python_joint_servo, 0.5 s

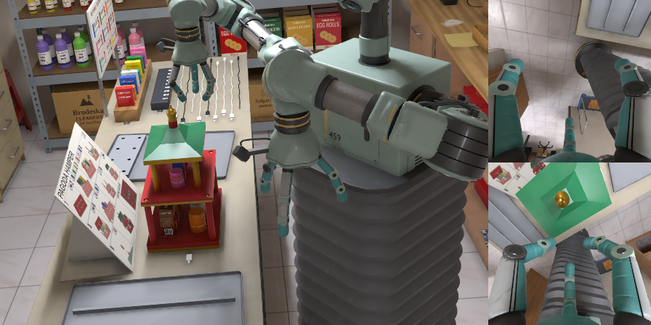R joints 71 111 -38 132 -117 142 -14, 184 -466 416, 1 -1 -100, -98 20 -1, 50, tips 0 -33 147, 29 16 146, -28 16 147. L joints 116 37 -85 106 -110 130 -63, 423 162 464, 0 0 -100, 0 -100 0, 142, tips 0 82 147, 71 -41 147, -71 -41 147. Torso joints 503. Base. Camera 1120 918 1124, -54 -69 -49, -76 65 -8
right.servo_j([1.245, 1.930, -0.666, 2.301, -2.039, 2.473, -0.249])
right.gripper.move(0.050)
right.move_thumb(0.000, -0.033, 0.147)
right.move_index(0.029, 0.016, 0.146)
right.move_middle(-0.028, 0.016, 0.147)
left.servo_j([2.025, 0.646, -1.484, 1.856, -1.928, 2.264, -1.107])
left.gripper.move(0.142)
left.move_thumb(0.000, 0.082, 0.147)
left.move_index(0.071, -0.041, 0.147)
left.move_middle(-0.071, -0.041, 0.147)
torso.move(0.503)
base.move(0.000, 0.000, 0.000)

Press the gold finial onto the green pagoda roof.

right.servo_j([1.308, 1.882, -0.530, 2.514, -1.833, 2.495, 0.036])
right.move_middle(-0.028, 0.017, 0.147)
left.servo_j([2.024, 0.644, -1.484, 1.854, -1.929, 2.263, -1.106])
